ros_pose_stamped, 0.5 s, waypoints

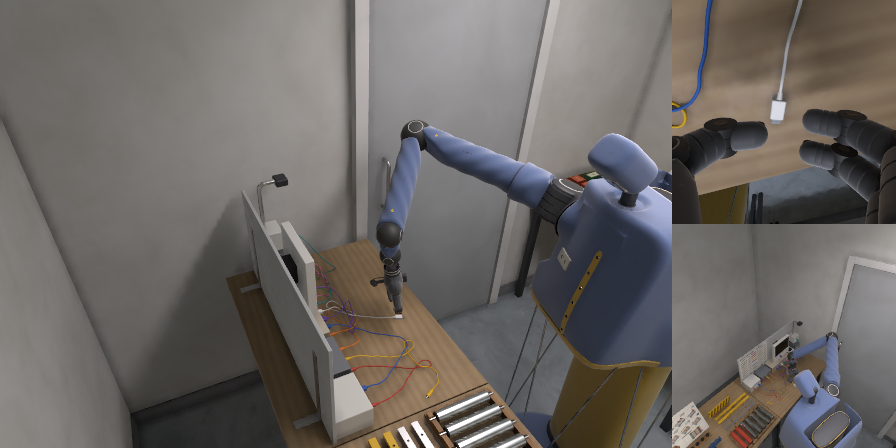R 580 -357 74, -14 -6 -99, -10 -99 8, 27, tips 0 -25 159, 15 24 160, -15 25 160. Base. Camera 1003 972 1389, -12 -82 -56, -99 17 -3
pose: {position: {x: 0.5797, y: -0.3573, z: 0.0744}, orientation: {x: 0.996, y: -0.051, z: -0.069, w: 0.036}}
gripper: {position: 0.0275}
thumb: {thumb_x: 0.0000, thumb_y: -0.0254, thumb_z: 0.1591}
index: {index_x: 0.0152, index_y: 0.0245, index_z: 0.1603}
middle: {middle_x: -0.0152, middle_y: 0.0247, middle_z: 0.1605}
base: {forward: 0.0000, left: 0.0000, turn_left: 0.000}

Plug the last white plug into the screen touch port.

pose: {position: {x: 0.5793, y: -0.3577, z: 0.0037}, orientation: {x: 0.996, y: -0.047, z: -0.069, w: 0.037}}
gripper: {position: 0.0272}
thumb: {thumb_x: 0.0000, thumb_y: -0.0258, thumb_z: 0.1593}
index: {index_x: 0.0152, index_y: 0.0235, index_z: 0.1603}
middle: {middle_x: -0.0152, middle_y: 0.0237, middle_z: 0.1605}
base: {forward: 0.0000, left: 0.0001, turn_left: 0.000}
